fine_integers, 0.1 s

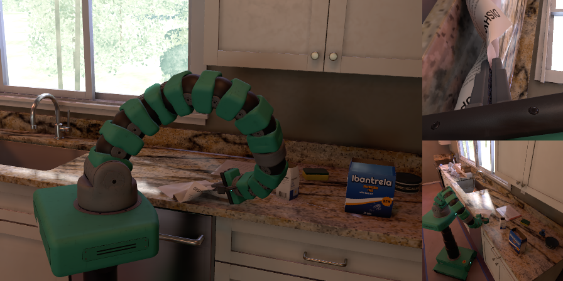R 436 124 60, -21 92 -32, -24 27 93, 2. Camera -260 -1191 619, 44 86 -26, 89 -45 3
43559,12405,5990,4994,-24794,-18182,164

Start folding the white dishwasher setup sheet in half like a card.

43552,12396,6008,5016,-24768,-18184,37
